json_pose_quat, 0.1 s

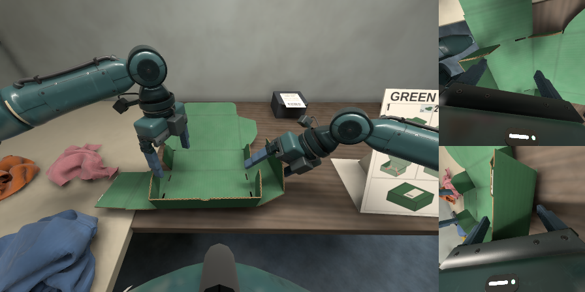R 427 -116 77, 13 62 -77, 15 -78 -60, 101. L 429 112 123, -9 -7 -99, 91 -40 -6, 101. Base. Head 0 42. Camera 113 0 442, 74 0 -67, 0 -100 0
{"right": {"position": [0.427, -0.116, 0.077], "rotation": [0.326, -0.940, -0.050, -0.088], "gripper": 0.101}, "left": {"position": [0.429, 0.112, 0.123], "rotation": [0.004, 0.835, 0.547, -0.058], "gripper": 0.101}, "base": [0.000, 0.000, 0.000], "head": [0.000, 0.733]}

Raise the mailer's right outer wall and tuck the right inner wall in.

{"right": {"position": [0.426, -0.116, 0.076]}, "left": {"position": [0.441, 0.136, 0.123], "rotation": [0.005, 0.750, 0.658, -0.067], "gripper": 0.108}, "head": [0.002, 0.731]}
